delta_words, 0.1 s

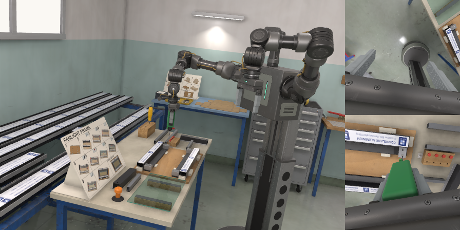R 48 563 2028, 0 100 -1, -8 1 100, 42. L 345 283 1362, 0 100 0, -42 0 91, 110. Base. Camera 1593, 3 25 97, 99 -11 0

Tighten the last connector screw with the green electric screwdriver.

R down 4 near 2 ccw 1 close 10 L right 0 B500500500
